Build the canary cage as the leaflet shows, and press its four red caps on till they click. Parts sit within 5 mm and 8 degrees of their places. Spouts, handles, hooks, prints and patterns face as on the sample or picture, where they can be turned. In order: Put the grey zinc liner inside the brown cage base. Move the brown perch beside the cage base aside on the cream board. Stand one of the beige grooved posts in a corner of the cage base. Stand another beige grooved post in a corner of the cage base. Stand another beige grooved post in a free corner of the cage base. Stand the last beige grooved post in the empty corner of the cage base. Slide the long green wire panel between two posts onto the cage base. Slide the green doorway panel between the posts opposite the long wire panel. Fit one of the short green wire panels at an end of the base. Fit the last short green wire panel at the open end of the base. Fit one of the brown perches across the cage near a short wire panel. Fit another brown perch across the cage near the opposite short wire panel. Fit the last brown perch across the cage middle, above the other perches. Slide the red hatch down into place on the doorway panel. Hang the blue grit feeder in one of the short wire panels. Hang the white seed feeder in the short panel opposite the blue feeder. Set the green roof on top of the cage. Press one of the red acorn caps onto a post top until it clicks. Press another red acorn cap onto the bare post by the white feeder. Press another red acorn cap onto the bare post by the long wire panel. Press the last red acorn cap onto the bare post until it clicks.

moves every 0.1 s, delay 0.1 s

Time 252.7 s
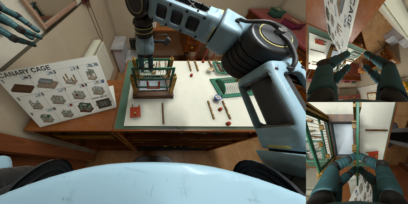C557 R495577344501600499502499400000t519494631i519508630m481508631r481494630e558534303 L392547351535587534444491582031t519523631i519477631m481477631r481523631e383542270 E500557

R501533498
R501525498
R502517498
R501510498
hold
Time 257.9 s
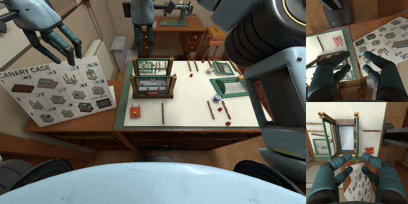C557 R495553344501600499502499400022t518481631i519519631m481519631r481482631e551521298 L437547321500600500402500520031t519523631i519477631m481477631r481524631e389524272 E500557

hold
hold
hold
B500500504
B499500515
B498500529
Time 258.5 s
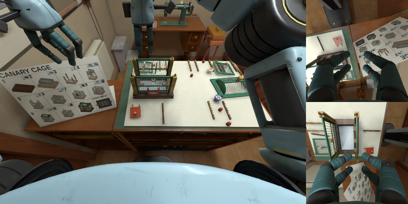C557 R495553344501600499502499400022t518481631i519519631m481519631r481482631e551521298 L437547321500600500402500521031t519523631i519477631m481477631r481524631e389524272 E500557

B497500542
B497501552
B496501562
B496501569
B496500573
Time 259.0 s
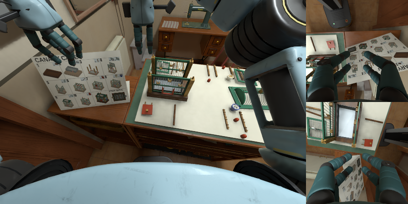C557 R495553344501600499502498400022t518481631i519519631m481519631r481482631e553521297 L437547321500600500402500520031t519523631i519477631m481477631r481524631e391524275 E500557

B496500575
B495500575
B495501572
B496501566
B497501557
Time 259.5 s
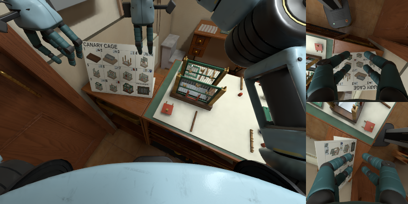C557 R495553344501600499502499400022t518481631i519519631m481519631r481482631e553521297 L437547321500600500402500521031t519523631i519477631m481477631r481524631e391524275 E500557

B497500547
B498500535
B498500523
hold
hold
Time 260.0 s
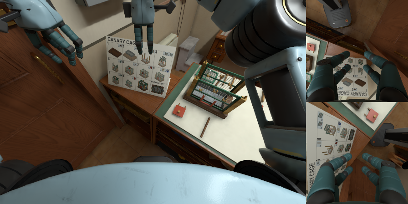C557 R495553344501600499502499400022t518481631i519519631m481519631r481482631e552521298 L438547321500600500402500521031t519523631i519477631m481477631r481524631e390524273 E500557

hold
hold
hold
hold
R505484502501501500500t500494500i500506500m500506500r500493500
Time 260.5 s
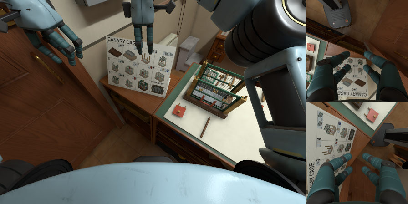C557 R495553344501600499502499400022t518481631i519519631m481519631r481482631e551521298 L437547321500600500402500521031t519523631i519477631m481477631r481524631e389524272 E500557

R512469508502502501500t500484500i500516500m500516500r500484500
R528460520505505502500
R545463532507508503500i500511500
R561475541509510504500
R571490544510511504500
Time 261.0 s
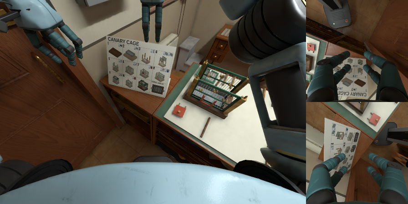C557 R504541351499600504496503400052t518466631i519534631m481533631r481467631e551518297 L438547321500600500402500521031t519523631i519477631m481477631r481524631e389524272 E500557

R577505544511511504500e552504505
R579515541511511504500r500499500e559509503
R579524537510511505500e562514500
R579530533510511505500
R578535529510511505500
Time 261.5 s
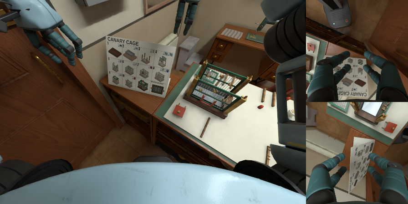C557 R533545369494598517480516403053t518465631i519535631m481534631r481466631e570519298 L437547321500600500402500521031t519523631i519477631m481477631r481524631e389524272 E500557

R578539525510511505500
R577543521509511506500
R576547517509511506500e553528483
R574551513509510506500
R572554510509510506500
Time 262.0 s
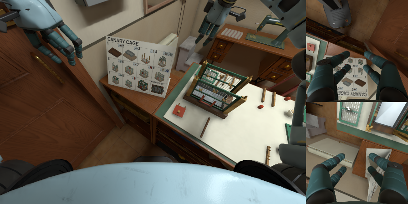C557 R563561379490595531465526410053t518465631i519535631m481535631r481465631e593530294 L437547321500600500402500521031t519523631i519477631m481477631r481524631e389524272 E500557

R569558508509510507500
R566561506508509507500
R562565505508509507500
R557569505508509507500e522530481
R547571507507508506500
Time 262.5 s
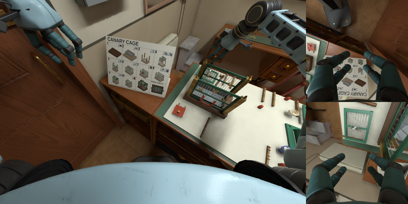C557 R589585383486589543451531419053t518465631i519535631m481535631r481465631e609543285 L437547321500600500402500521031t519523631i519477631m481477631r481524631e388524272 E500557

R537570509506507505500
R522558510
R511544510
R503528508
R500517506501501500500
